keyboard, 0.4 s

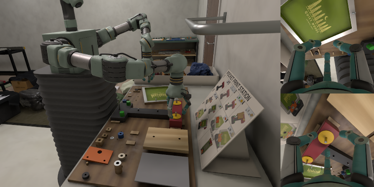R 149 430 765, 0 100 0, -99 0 10, 69, tips 0 -39 147, 39 22 147, -38 22 147. L 33 381 1143, 0 100 0, 14 0 -99, 39, tips 0 27 147, 24 -14 146, -24 -14 146. Base. Camera 521, -2 39 92, 100 6 0

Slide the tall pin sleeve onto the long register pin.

R> a53 r23 s59 e9 x25 thumb 0 5 0 index -9 -5 0 middle 9 -5 0 L> x1
